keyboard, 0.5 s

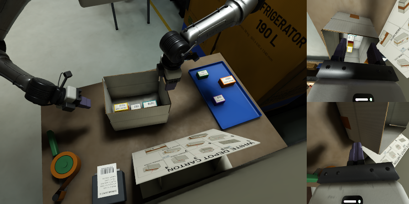R -261 622 338, 66 74 13, 73 -67 15, 0. L 68 545 404, -3 100 0, 23 0 -97, 56. Base. Camera 808, 2 87 49, 100 -2 0

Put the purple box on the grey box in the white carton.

L> d117 f24 w15 q2 z18
